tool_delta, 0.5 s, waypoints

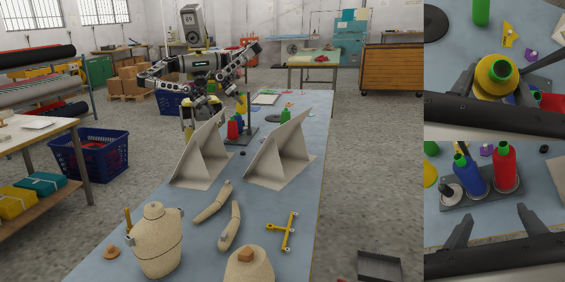R -39 556 1854, 66 71 -26, -36 -1 -93, 75. L 161 517 1949, 65 73 -21, -28 -2 -96, 58. Base. Camera 712, -2 37 93, 100 6 0

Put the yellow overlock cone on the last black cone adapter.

R500500500 L472503531495504509490 B500500500
